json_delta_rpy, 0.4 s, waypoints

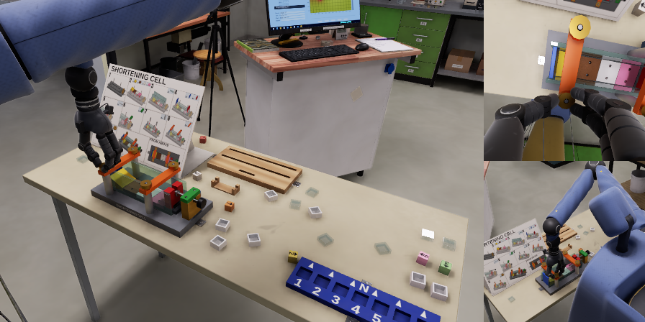R 514 -67 135, 0 -4 -100, 6 -100 4, 17, tips 0 -20 176, 15 19 177, -15 20 177. Base. Camera -103 -865 727, 75 40 -53, 48 -88 2

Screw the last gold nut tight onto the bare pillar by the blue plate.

{"arm": {"position": {"x": 1.1, "y": -1.3, "z": 0.7}, "rotation": {"roll": 0.1, "pitch": 0.3, "yaw": -45.3}, "grip": 0.02, "thumb": {"thumb_x": 0.0, "thumb_y": 22.8, "thumb_z": -10.5}, "index": {"index_x": 0.0, "index_y": -17.7, "index_z": -6.9}, "middle": {"middle_x": 0.0, "middle_y": -18.0, "middle_z": -6.9}}}
